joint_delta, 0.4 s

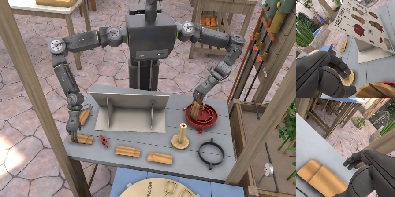R joints 53 87 -91 105 31 -33 75, 429 -472 816, 0 0 -100, 95 -31 0, 65, tips 12 1 104, 20 78 106, 6 78 105, -8 34 55, -18 33 50. L joints 54 74 -60 121 102 -58 -34, 410 209 973, -2 -5 -100, -30 95 -4, 23, tips 13 -21 105, 20 -57 106, 5 -57 106, -8 -34 55, -18 -33 50. Torso joints 736. Base. Camera 1250 -279 1837, -70 17 -69, 20 98 3

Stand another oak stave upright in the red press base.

R466466489464428519575499t500500500i500500499m500500500r500500500l500500500 L500500500500500500500501t500500500i500499500m500499500r500500499l501500499 B500500500
